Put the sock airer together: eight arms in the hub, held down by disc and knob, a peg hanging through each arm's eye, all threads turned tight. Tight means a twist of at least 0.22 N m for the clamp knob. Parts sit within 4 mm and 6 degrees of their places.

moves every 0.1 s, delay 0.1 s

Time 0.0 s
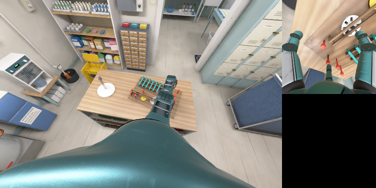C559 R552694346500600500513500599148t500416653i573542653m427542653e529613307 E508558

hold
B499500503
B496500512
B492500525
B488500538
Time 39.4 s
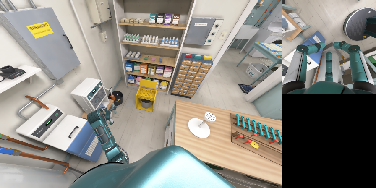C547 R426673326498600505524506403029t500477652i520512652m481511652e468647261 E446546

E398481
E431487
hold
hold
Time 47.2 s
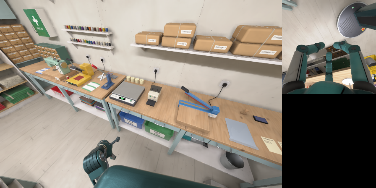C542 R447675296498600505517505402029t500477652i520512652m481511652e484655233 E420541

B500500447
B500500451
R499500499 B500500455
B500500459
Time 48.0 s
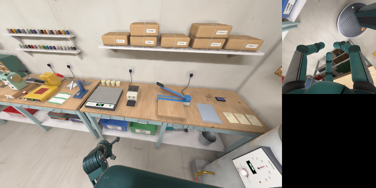C542 R447675296498600505517505402029t500477652i520512652m481511652e485655233 E420541

B500500479
B500500483
B500500487
B500500491
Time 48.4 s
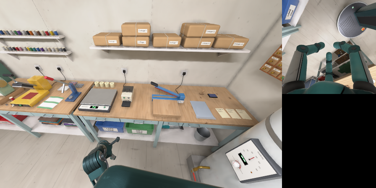C542 R447675296498600505517505402029t500477652i520512652m481511652e485655233 E420541

B500500495
hold
B503500500
B507500500
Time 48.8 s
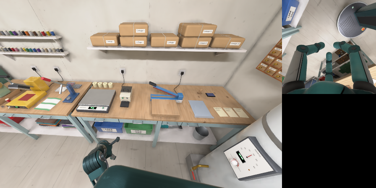C542 R446675296498600505517506402029t500477652i520512652m481511652e484655233 E420541

B511500501
B515500501
B519500501
B522500500
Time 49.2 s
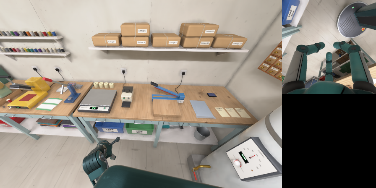C542 R446675296498600505517506402029t500477652i520512652m481511652e485655233 E420541

B525500500
B529500500
B533500500
B536500500
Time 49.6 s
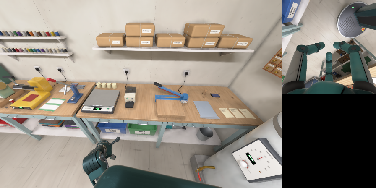C542 R446675296498600505517506402029t500477652i520512652m481511652e484655233 E420541

B539500500
B543500501
B546500501
B549500500
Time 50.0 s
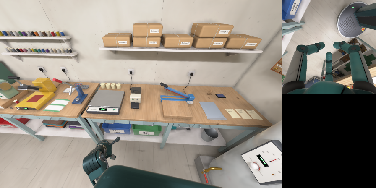C542 R446675296498600505517506402029t500477652i520512652m481511652e484655233 E420541

B551500500
B554500500
B557500500
B560500500
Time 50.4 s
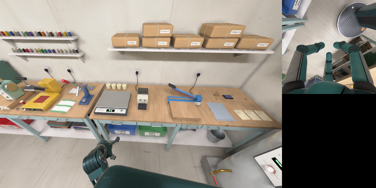C542 R446675296498600505517506402029t500477652i520512652m481511652e484655233 E420541

B561500500
B564500500
B566500500
B569500500
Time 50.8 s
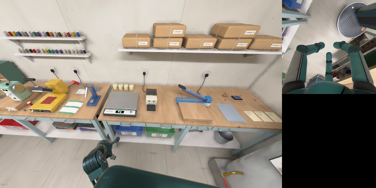C542 R446675296498600505517506402029t500477652i520512652m481511652e488655232 E420541

B570500500
B571500500
B572500500
B574500500
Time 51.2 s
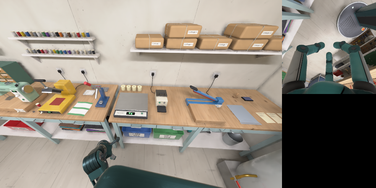C542 R447675296498600505517505402029t500477652i520512652m481511652e485655233 E420541

B575500500
B576500500
B577500500
B578500500
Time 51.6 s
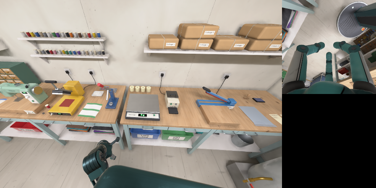C542 R446675296498600505517506402029t500477652i520512652m481511652e484655233 E420541

B577500500
B578500500
B578500500
B577500500
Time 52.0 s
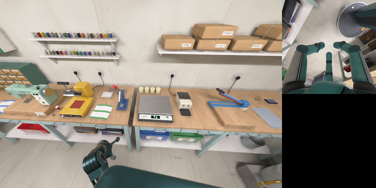C542 R447675296498600505517505402029t500477652i520512652m481511652e485655233 E420541

B578500500
B577500500
B576500500
B574500500
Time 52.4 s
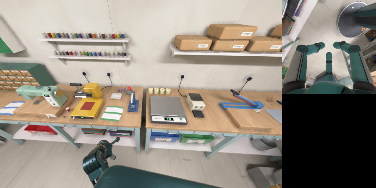C542 R447675296499600505517505402029t500477652i520512652m481511652e485655233 E420541

B573500500
B573500500
B572500500
B569500500
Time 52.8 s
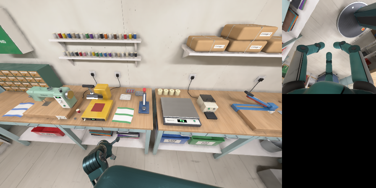C542 R447675296498600505517505402029t500477652i520512652m481511652e484655233 E420541

B568500500
B566500500
B564500500
B562500500
